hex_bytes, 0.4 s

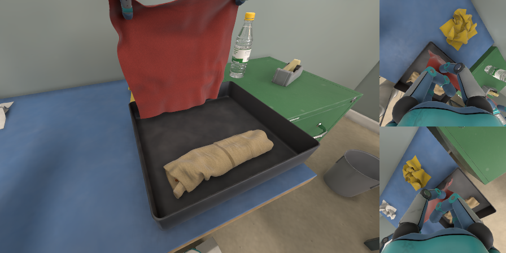R 98 4 397, -14 94 30, 35 33 -87, 0, tips 0 -1 118, -18 0 79, 0 10 123, -102 0 103. L -102 15 298, -15 94 31, -35 -34 87, 0, tips 0 0 118, -17 0 79, 0 -11 125, -98 0 106. Base. Head -26 43. Camera 267, 0 68 73, 100 0 0

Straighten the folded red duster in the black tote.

8108E88CA800800800FED8008008008008008008008008008008008007FD77F938800800800FFF800800800800800800800800800800800800800800800800800
